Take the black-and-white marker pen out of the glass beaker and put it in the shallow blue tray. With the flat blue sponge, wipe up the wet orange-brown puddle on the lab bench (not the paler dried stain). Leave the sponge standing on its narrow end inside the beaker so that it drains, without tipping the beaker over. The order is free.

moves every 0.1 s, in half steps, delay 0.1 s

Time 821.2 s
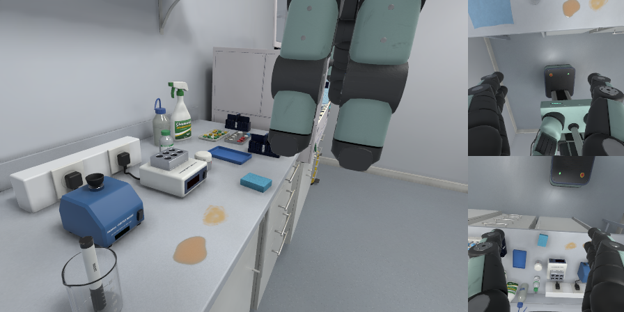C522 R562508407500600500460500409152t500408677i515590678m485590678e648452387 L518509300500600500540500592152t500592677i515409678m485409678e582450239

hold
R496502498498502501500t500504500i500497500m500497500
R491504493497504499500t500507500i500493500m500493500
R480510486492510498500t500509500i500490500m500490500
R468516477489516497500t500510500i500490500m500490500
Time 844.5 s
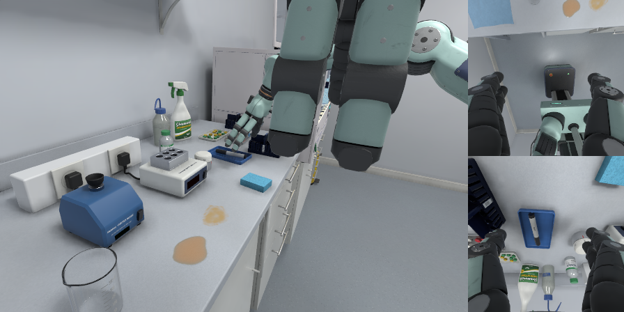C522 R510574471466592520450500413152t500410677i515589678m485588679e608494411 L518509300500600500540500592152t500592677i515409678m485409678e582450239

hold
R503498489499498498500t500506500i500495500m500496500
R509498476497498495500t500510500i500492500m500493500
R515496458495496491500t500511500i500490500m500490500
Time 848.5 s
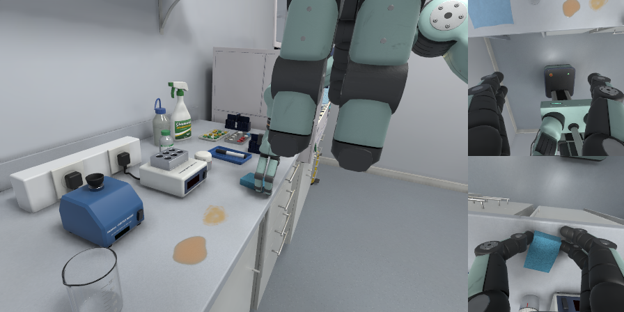C522 R528595424496600502463501407044t500467675i515534677m485535678e606483400 L518509300500600500540500592152t500592677i515409678m485409678e582450239

Rt500507499i500494500m500492499
Rt500504500i500497500
Rm500495500
R501498502t500500501i500500501m500497500
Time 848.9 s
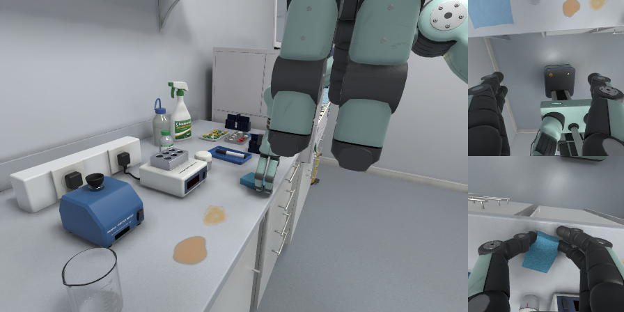C522 R528595424496600502463501407035t500472675i515528677m485530677e606483400 L518509300500600500540500592152t500592677i515409678m485409678e582450239

R501492502i500501501m500498500
R501482497t500500501
R492468484500498500500t500501500
R483456468500494500500
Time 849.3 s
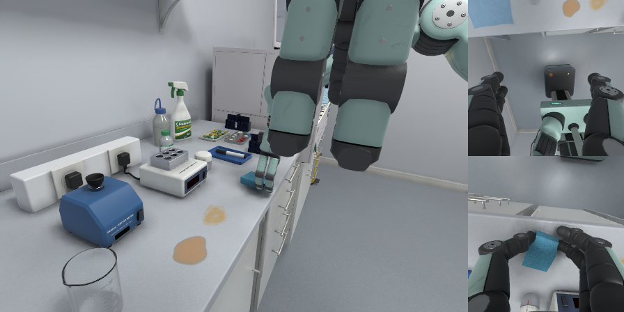C522 R528592423496600503463501407038t500469677i515529678m485531678e607483400 L518509300500600500540500592152t500592677i515409678m485409678e582450239

R471454448500490500500
R461458428500486500500t500501500m500498500
R454468416500482500500
R452478412500482500500i500501500
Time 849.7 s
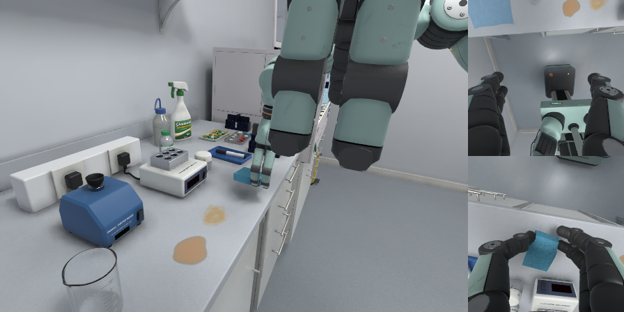C522 R521583411496600502471501404038t500469677i515529678m485531678e605479394 L518509300500600500540500592152t500592677i515409678m485409678e582450239

R451492411500480500500
R452504408500478500500
R450512406500476500500
R450514406500476500500
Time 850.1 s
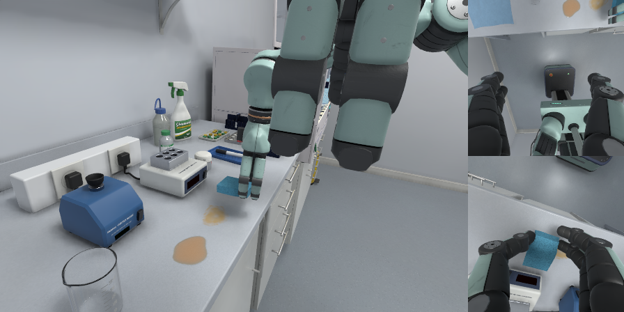C522 R512582394496600502484501401039t500469677i515530678m485531678e598481386 L518509300500600500540500592152t500592677i515409678m485409678e582450239

R450516406498478501500
R450516406498478501500
R451514411500478500500
R455512417501480502500
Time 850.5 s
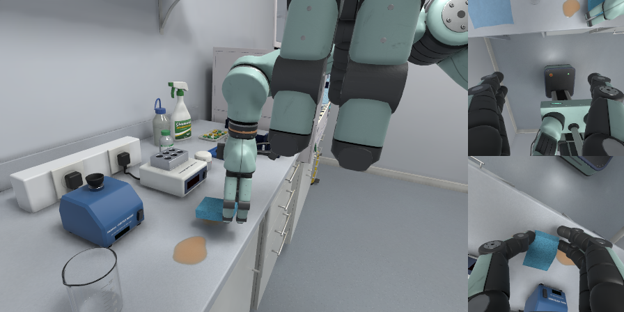C522 R500585371496600500504501400039t500469677i515530678m485531678e589488376 L518509300500600500540500592152t500592677i515409678m485409678e582450239

R467510438501484502500
R479506461498490501500
R490502483498496501500
hold
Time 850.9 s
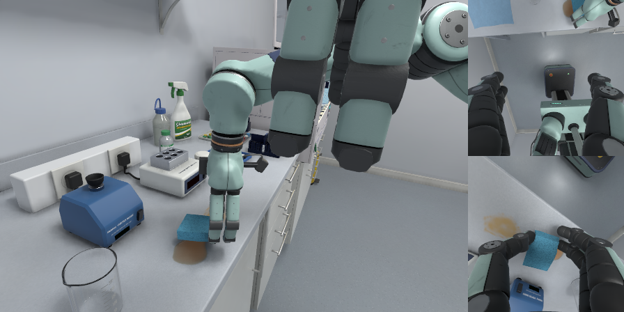C522 R494587359496600500514501401039t500469677i515530678m485531678e582494368 L518509300500600500540500592152t500592677i515409678m485409678e582450239

hold
hold
hold
R500514500
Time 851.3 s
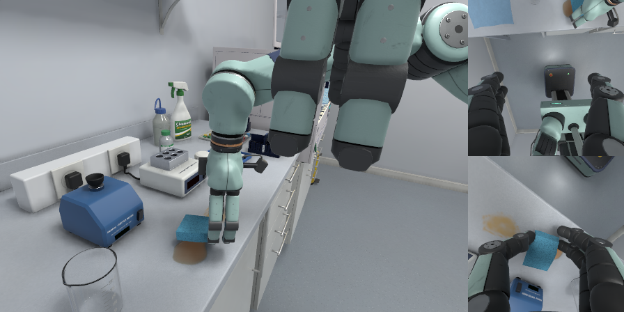C522 R494587359496600500514501401039t500469677i515530678m485531678e582494368 L518509300500600500540500592152t500592677i515409678m485409678e582450239

R500530500
R500536500
R498532501
R487518501
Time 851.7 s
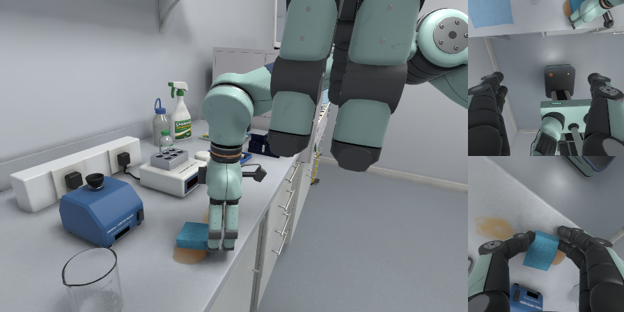C522 R494593359496600500514501401039t500469677i515530678m485531678e581496368 L518509300500600500540500592152t500592677i515409678m485409678e582450239

R472506500
R459502501
R453502503
R460500499
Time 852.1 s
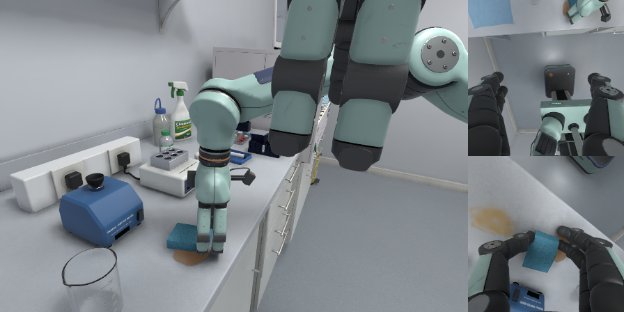C522 R487595359496600500514500401039t500469677i515530678m485531678e577503366 L518509300500600500540500592152t500592677i515409678m485409678e582450239

R469500491
R480500475
R490500460
R498500454
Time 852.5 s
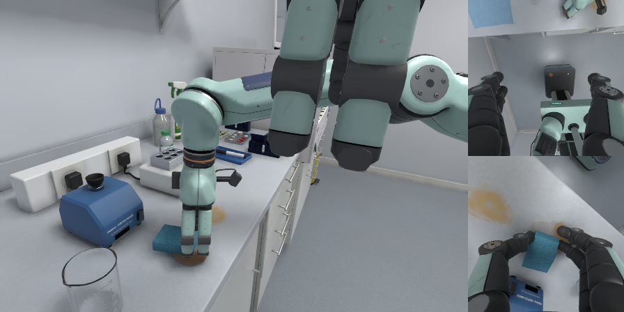C522 R481595356496600500514500401039t500469677i515530678m485531678e572514360 L518509300500600500540500592152t500592677i515409678m485409678e582450239

R505500462
R521500476
R538500489
R547500497
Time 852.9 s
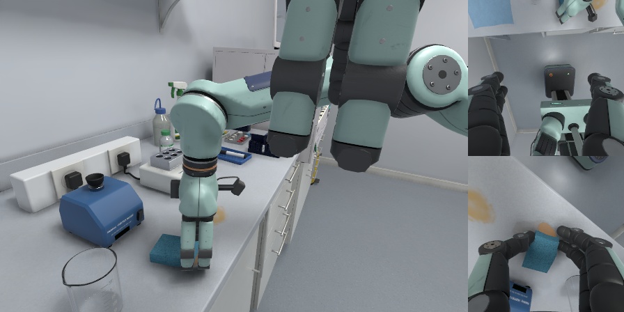C522 R484595349496600500514501401039t500469677i515529677m485531678e573510357 L518509300500600500540500592152t500592677i515409678m485409678e582450239

R548500499
R536500497
R522500498
hold
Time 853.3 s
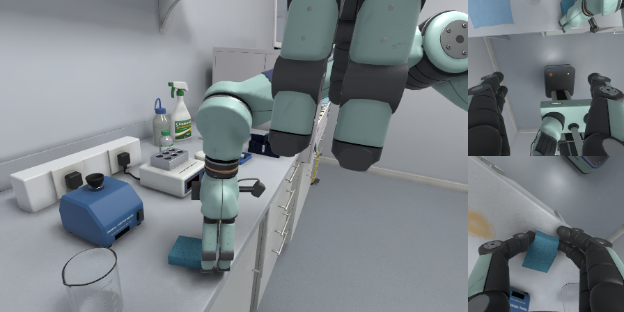C522 R492595348495600500514501401039t500469677i515529678m485531678e579498362 L518509300500600500540500592152t500592677i515409678m485409678e582450239

hold
hold
R500494500497502499500
R501486502492508498500
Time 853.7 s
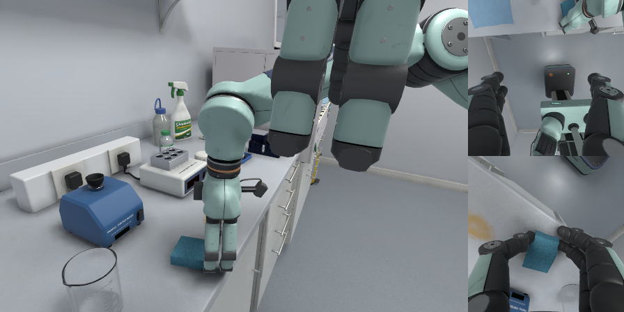C522 R493595348496600500514500401039t500469677i515530678m485531678e579497363 L518509300500600500540500592152t500592677i515409678m485409678e582450239

R499474503485516495500
R498466504479522492500
R499460503476526491500
R499458503474526492500
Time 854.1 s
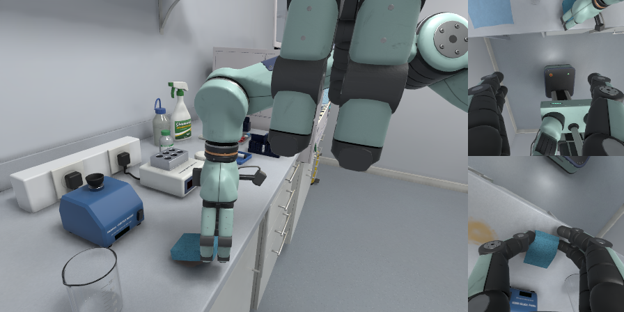C522 R493589348499599488500488401039t500469677i515530678m485531678e580498366 L518509300500600500540500592152t500592677i515409678m485409678e582450239

R499458503474526492500
R499460503473528490500
R497460502473528490500
R493462500473526493500
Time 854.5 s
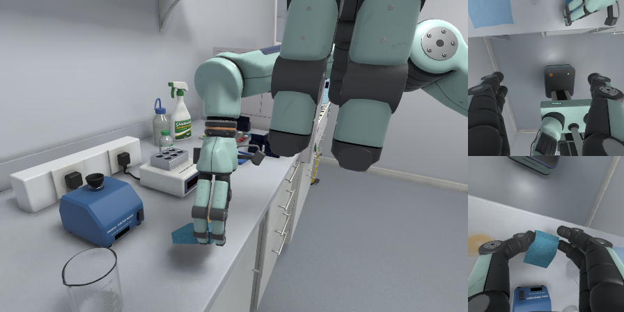C522 R493580348501595469479470407039t500469677i515530678m485531678e580500372 L518509300500600500540500592152t500592677i515409678m485409678e582450239

R490464495473526493500
R486468492473528490500
R484468489473526490500
R482468490474526492500
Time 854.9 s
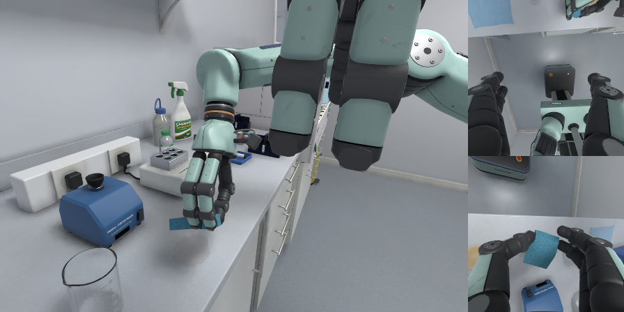C522 R490572347498587451459455421039t500469677i515530678m485531678e580503376 L518509300500600500540500592152t500592677i515409678m485409678e582450239

R483468491474526492500
R485470490473528493500
R483470491473528493500
R482470490474526492500
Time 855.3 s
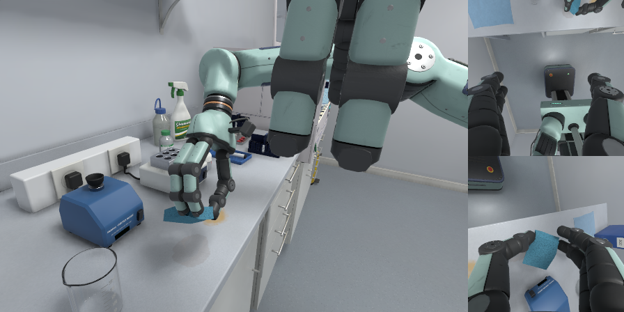C522 R486565344492577436442444440039t500469677i515530678m485531678e580506380 L518509300500600500540500592152t500592677i515409678m485409678e582450239

R478474487474526492500
R475480482474528492500
R473484482473528493500
R470484481473528493500
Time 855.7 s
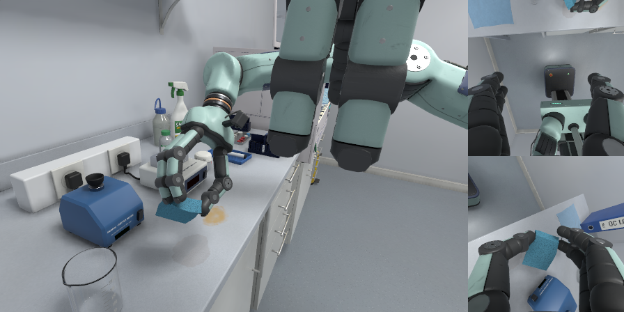C522 R481559341482564426429439465039t500469677i515530678m485531678e582507384 L518509300500600500540500592152t500592677i515409678m485409678e582450239

R469486479474528492500
R469486479474528492500
R470486478473528493500
R472486480473528493500
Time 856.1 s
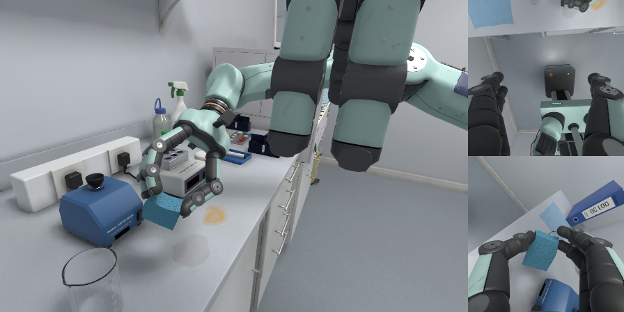C522 R474556336470551419420440492039t500469677i515530678m485531678e583508388 L518509300500600500540500592152t500592677i515409678m485409678e582450239

R470488481474528492500
R470486478474526492500
R469488476474528492500
R468490477474528492500e508510521
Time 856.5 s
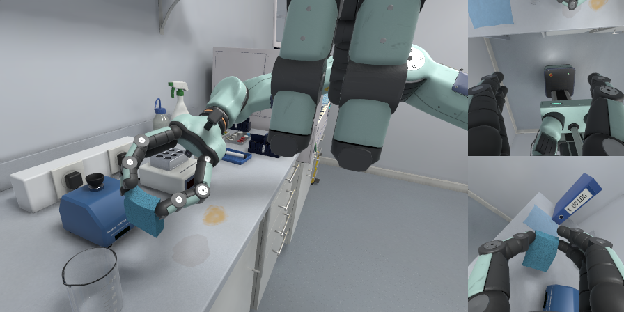C522 R467553331456537418418446520039t500469677i515530678m485531678e585508391 L518509300500600500540500592152t500592677i515409678m485409678e582450239

R468494477475528494500e504514519
R467500476474528495500
R466504471474528492500
R466502471474526492500
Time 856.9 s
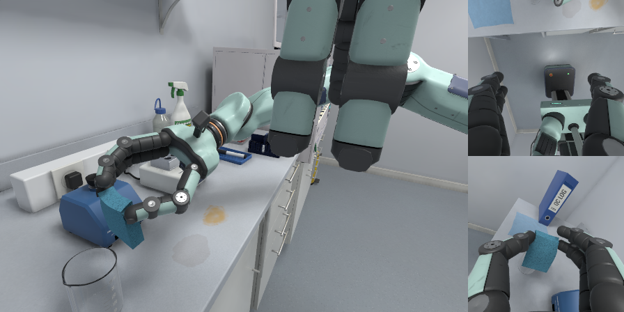C522 R460552326442524423422457546039t500469677i515530678m485531678e585511394 L518509300500600500540500592152t500592677i515409678m485409678e582450239

R466500474475526494500
R468504477477526493500
R476502479481520495500
R485500486487514498500
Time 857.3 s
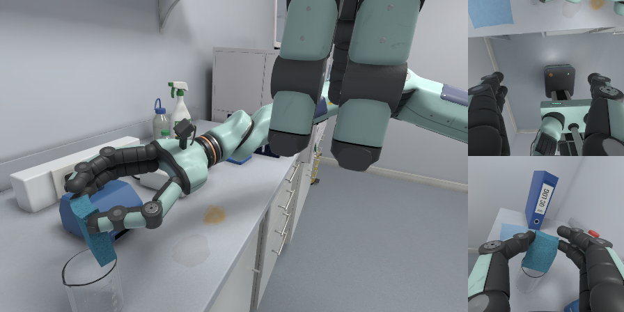C522 R452552321429515431430472566039t500469677i515530678m485531678e584517395 L518509300500600500540500592152t500592677i515409678m485409678e582450239

R491500493
hold
R500500500500500500500
hold
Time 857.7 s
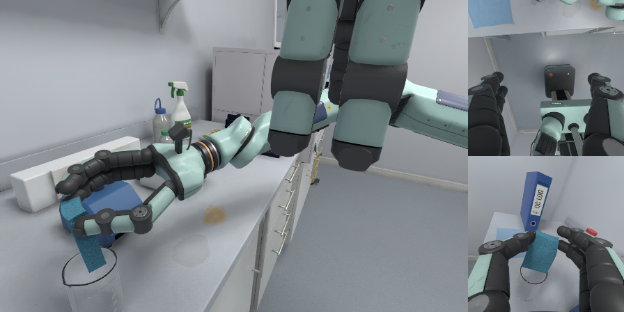C522 R451552320426513434433475570039t500469677i515530678m485531678e583522396 L518509300500600500540500592152t500592677i515409678m485409678e582450239

hold
hold
R502506499498500504500
R501514502495500510500
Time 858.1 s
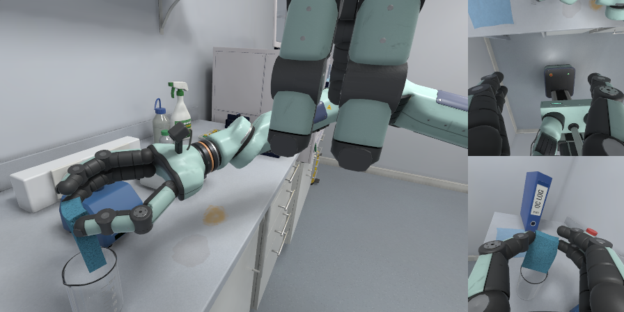C522 R451552320426513434433475570039t500469677i515530678m485531678e583522396 L518509300500600500540500592152t500592677i515409678m485409678e582450239

R501522506496500512500
R502524503496500509500
R502528499
R502536499
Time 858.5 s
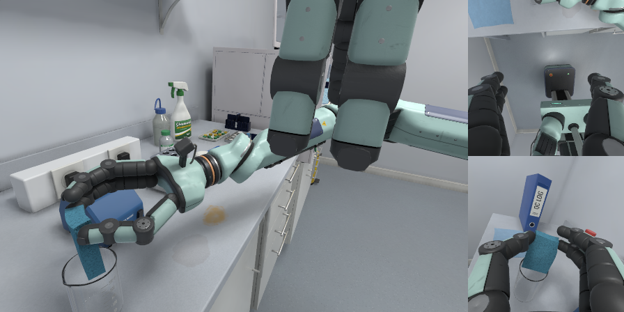C522 R451556320426506433435472571039t500469677i515530678m485531678e583533400 L518509300500600500540500592152t500592677i515409678m485409678e582450239

R500542500
R500548500
R500546500
R501540502
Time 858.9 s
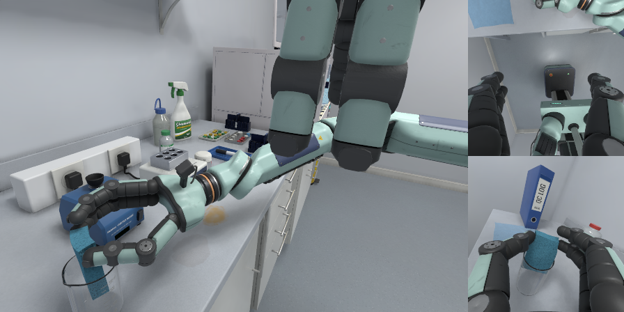C522 R451566320426506433435472570039t500469677i515530678m485531678e583540400 L518509300500600500540500592152t500592677i515409678m485409678e582450239

R501528502
R500516500
R499508498
hold
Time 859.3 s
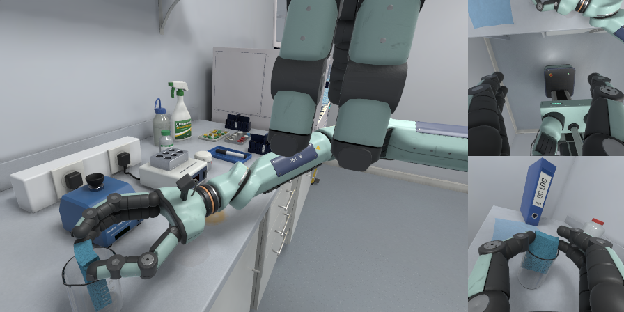C522 R451571320426505433435472571039t500469677i515530678m485531678e583545399 L518509300500600500540500592152t500592677i515409678m485409678e582450239

hold
hold
Rt500500499i500501501m500499500
Rt500494500i500506501m500504500
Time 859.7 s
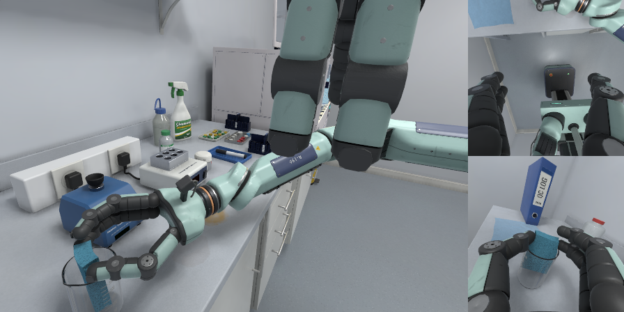C522 R451571320426506433435472571039t500469677i515530678m485531678e583546399 L518509300500600500540500592152t500592677i515409678m485409678e582450239

Rt500489500i500511500m500510500
Rt500488500i500512500m500511500
Rt500490499m500508499
Rt500492500
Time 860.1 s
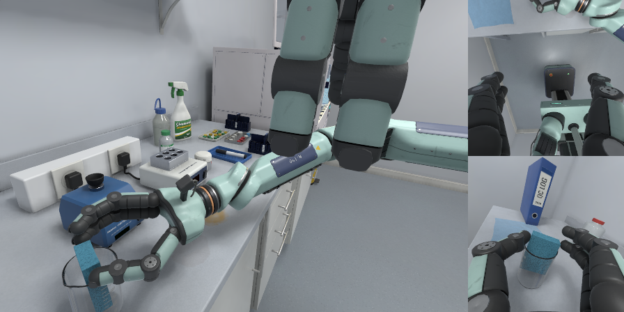C522 R451571320426506433435472571061t500458677i515541678m485541679e583545399 L518509300500600500540500592152t500592677i515409678m485409678e582450239

Rt500498500
Rt500501500
R504494502t500498500i500504500m500504500
R510488508t500494500i500507500m500507500
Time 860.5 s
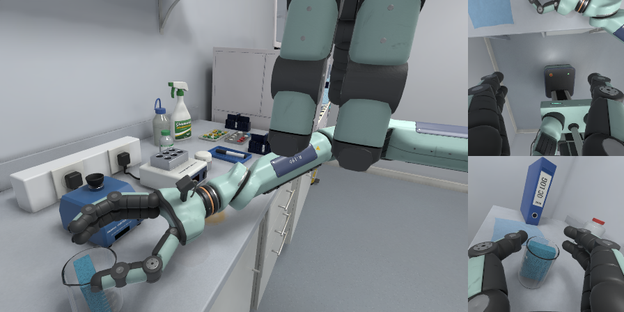C522 R451571320426506433435472571067t500454677i515543678m485544678e583546399 L518509300500600500540500592152t500592677i515409678m485409678e582450239

R522476517
R537460527t500497500
R552448539
R567442546
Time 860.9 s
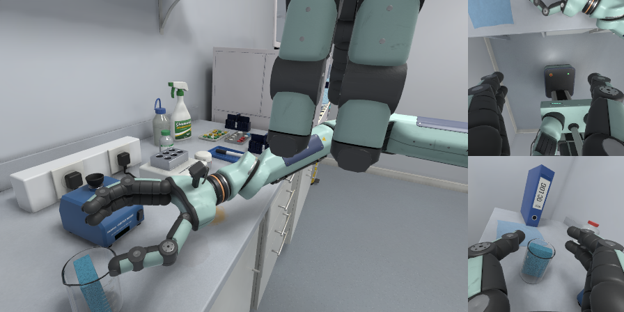C522 R457565325425506434435472571079t500448677i515549678m485550678e587543405 L518509300500600500540500592152t500592677i515409678m485409678e582450239

R578442549
R581442549
R569450540
R548464529
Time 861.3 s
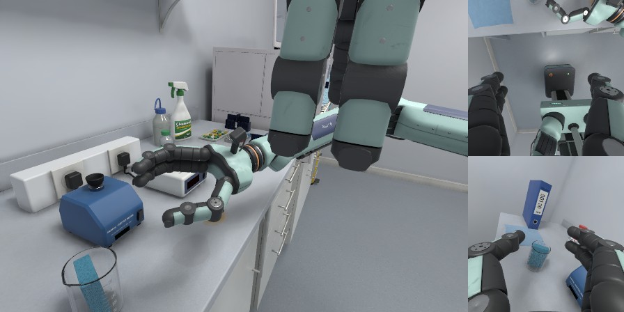C522 R473553335425506434435472571079t500448677i515550678m485550678e601535421 L518509300500600500540500592152t500592677i515409678m485409678e582450239

R526480517
R510492505
hold
hold
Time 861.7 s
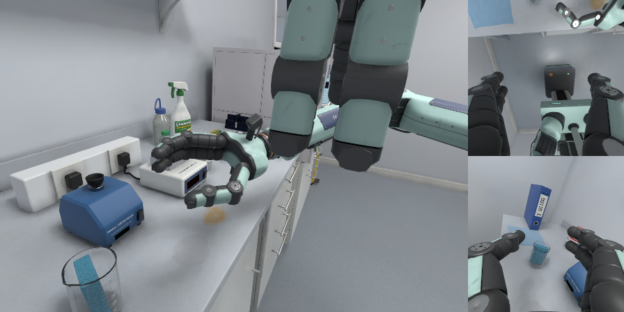C522 R478549338425506434435472571079t500448677i515550678m485551678e608531426 L518509300500600500540500592152t500592677i515409678m485409678e582450239

hold
hold
hold
hold
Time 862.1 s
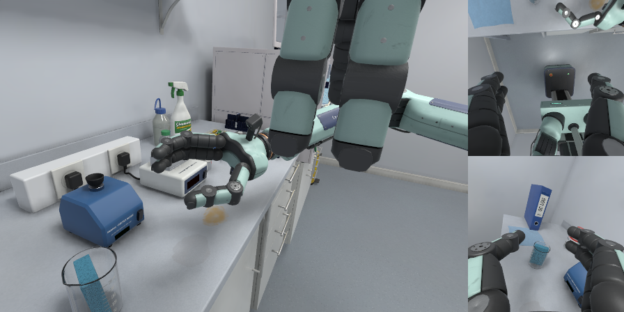C522 R478549338426506433435472571079t500448677i515550678m485551678e607531426 L518509300500600500540500592152t500592677i515409678m485409678e582450239

hold
hold
hold
hold
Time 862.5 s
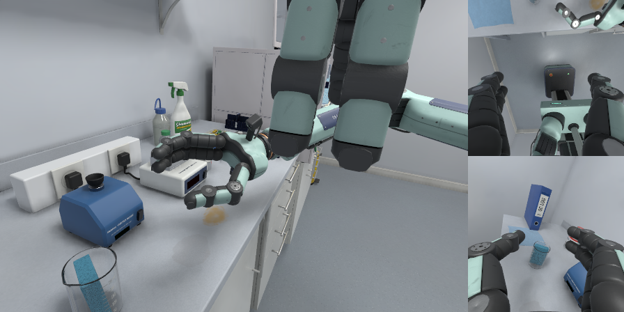C522 R478549338426506433435472571079t500448677i515550678m485551678e607531426 L518509300500600500540500592152t500592677i515409678m485409678e582450239

hold
hold
hold
hold
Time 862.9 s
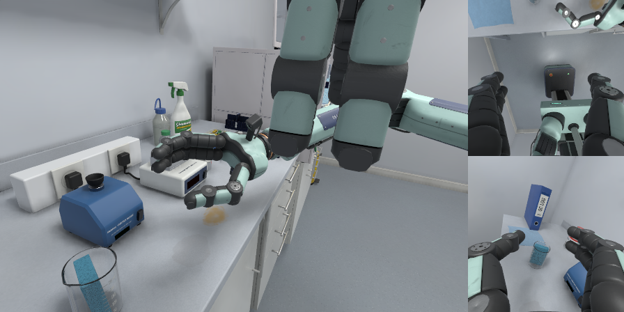C522 R478549338426506433435472571079t500448677i515550678m485551678e607531426 L518509300500600500540500592152t500592677i515409678m485409678e582450239

hold
hold
hold
hold
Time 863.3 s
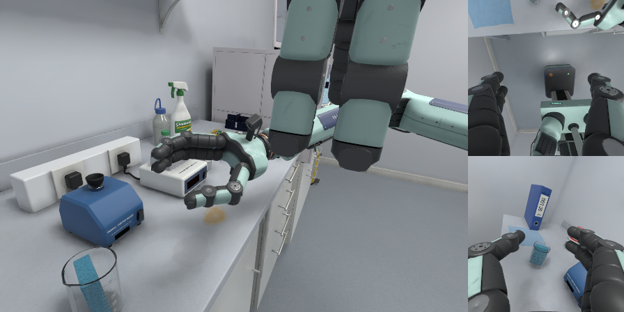C522 R478549338426506433435472571079t500448677i515550678m485551678e607531426 L518509300500600500540500592152t500592677i515409678m485409678e582450239

done
